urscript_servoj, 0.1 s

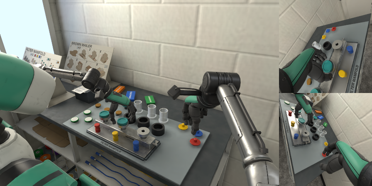R joints 132 74 -103 108 109 -68 -7, 493 -259 186, 1 0 -100, 75 66 0, 34, tips 15 22 124, 24 71 126, 6 72 125, -10 40 66, -22 39 60. L joints 120 44 -104 114 83 -53 37, 495 36 92, -1 0 -100, -79 62 0, 57, tips 15 -11 125, 21 -83 125, 4 -83 126, -12 -83 122, -28 -85 109. Torso joints 219. Base. Camera -7 -434 564, 71 54 -45, 59 -81 -2
servoj([2.3008, 1.2936, -1.7979, 1.8820, 1.8963, -1.1889, -0.1287]) # right
rq_move(165) # right
set_thumb([0.015, 0.022, 0.124]) # right
set_index([0.024, 0.071, 0.126]) # right
set_middle([0.006, 0.072, 0.125]) # right
set_ring([-0.010, 0.040, 0.066]) # right
set_little([-0.022, 0.039, 0.060]) # right
servoj([2.0945, 0.7707, -1.8215, 1.9884, 1.4536, -0.9273, 0.6454]) # left
rq_move(103) # left
set_thumb([0.015, -0.011, 0.125]) # left
set_index([0.021, -0.083, 0.125]) # left
set_middle([0.004, -0.083, 0.126]) # left
set_ring([-0.012, -0.083, 0.122]) # left
set_little([-0.028, -0.085, 0.109]) # left
set_torso([0.219])
set_base([0.000, 0.000, 0.0000])

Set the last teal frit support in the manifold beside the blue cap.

set_thumb([0.015, 0.023, 0.124]) # right
set_index([0.024, 0.071, 0.125]) # right
set_middle([0.006, 0.071, 0.125]) # right
set_little([-0.021, 0.039, 0.060]) # right
servoj([2.1106, 0.7709, -1.7967, 1.9718, 1.4940, -0.9538, 0.6179]) # left
set_thumb([0.016, -0.010, 0.124]) # left
set_little([-0.027, -0.085, 0.109]) # left
set_base([0.000, 0.000, 0.0004])
